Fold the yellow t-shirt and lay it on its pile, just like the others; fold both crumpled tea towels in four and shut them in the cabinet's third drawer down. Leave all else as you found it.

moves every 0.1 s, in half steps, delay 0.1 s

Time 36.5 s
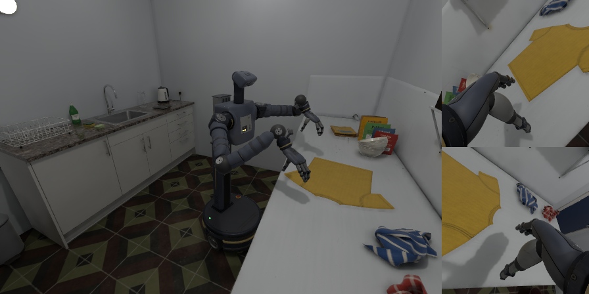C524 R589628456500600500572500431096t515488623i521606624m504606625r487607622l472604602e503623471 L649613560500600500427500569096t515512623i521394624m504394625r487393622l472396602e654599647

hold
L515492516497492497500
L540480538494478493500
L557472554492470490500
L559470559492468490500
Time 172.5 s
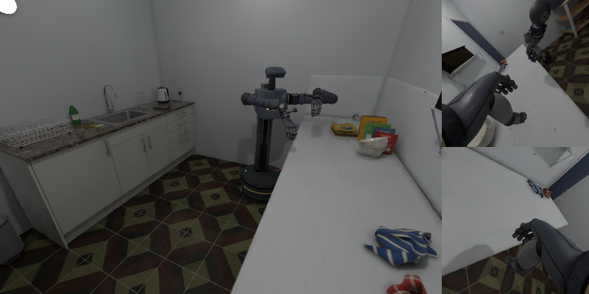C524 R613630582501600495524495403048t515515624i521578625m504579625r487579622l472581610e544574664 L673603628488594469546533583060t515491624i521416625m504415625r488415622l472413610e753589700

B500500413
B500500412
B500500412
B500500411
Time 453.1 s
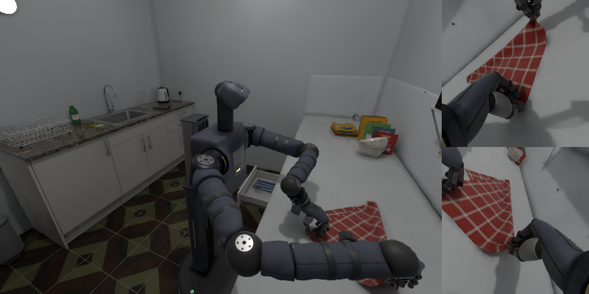C524 R616640338518598498576487564000t515538625i522552626m501552627r488547621l472548610e513604330 L589656391503600499405503530011t514467625i521443626m504441626r487441622l472440610e607606468

L507506499t501494500i500506500m500506500r500505500l500506500
L507506499t500494500i500507499m500506500r500506500
Lt500493499i500506498m500506499r500506500l500505500
Lt500492499m500506499r500506500l500505500
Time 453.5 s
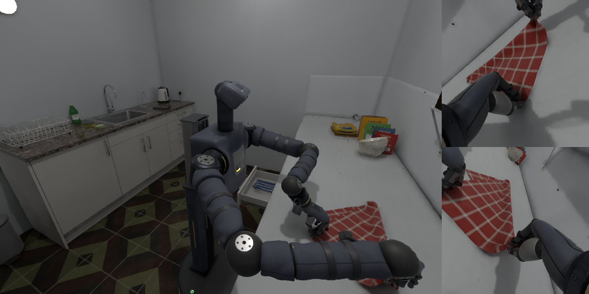C524 R616640338518598498576487564000t515538625i522552626m501552627r488547621l472548610e513604330 L590656391503600499405503530000t515462625i521450626m504448626r487447622l472447610e607606468

Lt501492499m500505499
Lm500503500
Lt501495499i499501500m500501500
Lt502485494i499508497m501504498r500501500
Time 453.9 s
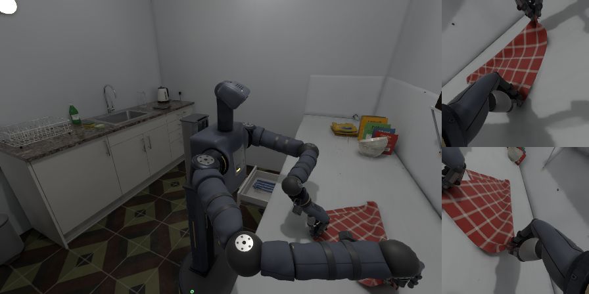C524 R616640338518598498576487564000t515538625i522552626m501552627r488547621l472548610e513604330 L590656391503600499405503530000t514459626i522450625m504452626r487452622l472451610e607606468

Lt503474488i498514494m501507496
Lt504470485i498517492m501508495
hold
R500496500 L499500502t504474487
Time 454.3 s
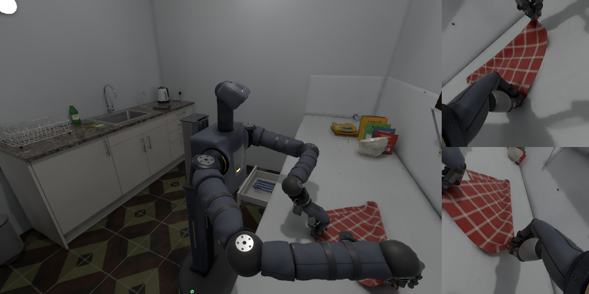C524 R616640338518598499576487564000t515538625i522552626m501552627r488547621l472548610e513604330 L590656391503600499405503530000t514454623i521449626m504454625r487453622l472451609e607606468

R498488504 L497486501502502501500
R495480506500502500500 L495470502500506500500
R494476508500504500500 L492460503500508500500i499519492e505472502
R494476508500504500500 L494458504500506500500
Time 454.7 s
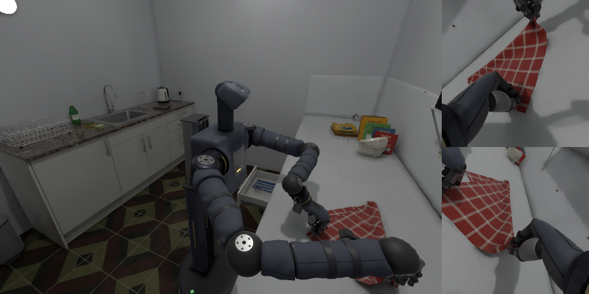C524 R615638339518598499576487563000t515538625i522552626m501552627r488547621l472548610e512602329 L590652391503600499406503533000t514453623i520448626m504453625r487453622l472451609e607603468

R495476506500504500500 L495460502500506500500
R495480506 L495466502500506500500t501502501i500502499m500496501r500496500l500496500
L497480501t501503501
R499496502 Lt501500500i500503499m500497500
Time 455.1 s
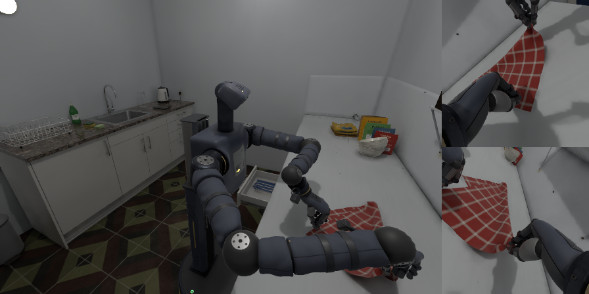C524 R614633340518598498578487561000t515538625i522552626m501552627r488547621l472548610e511601329 L588644391503600499407503537000t514455624i521447626m504452625r487452622l472450609e608599469

Lt502491496i499509497m500501499
Lt501491497i499508497
Lt500498499i500505498m500499500
Lt500501500i500503499m500499501
hold
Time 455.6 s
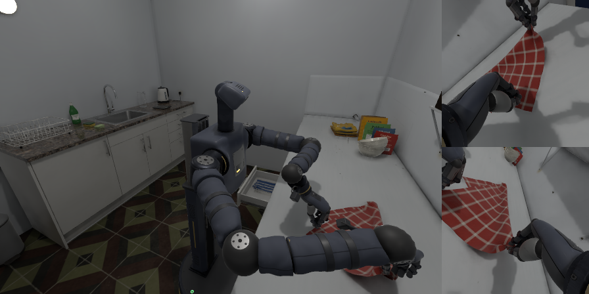C524 R614633340518598498578487561000t515538625i522552626m501552627r488547621l472548610e511601329 L588644391503600499407503537000t514454624i522447626m504451624r487449622l472447609e608599469

L500502500500506500500t500501500i500502500m500498501r500499500l500499500
L502506496500518500500t500508500i500495500m499491501r500493500l499494500
L504508495500530500500t500517501i501487501m499480503r500485500l500489500
L504508495498534499500t500520500i501483500m499481500l500485500
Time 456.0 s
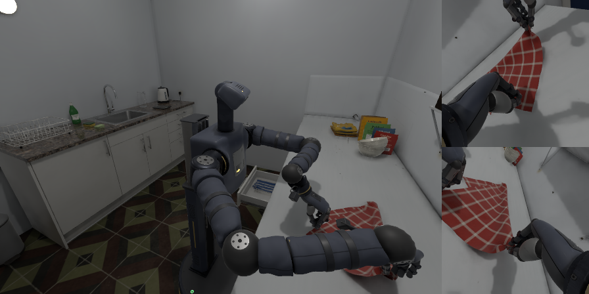C524 R614633340518598498578487561000t515538625i522552626m501552627r488547621l472548610e511601329 L588645391503600499409503542000t515457624i522447627m504449625r487448622l472446609e609599470

L504508495498534499500t500515500i500484500m500488499r501491499
L502508495500536500500i499491498r500493500l501491500e513496530
L503510493500536500500i499496498m501499500l501495500
L505510494500534500500
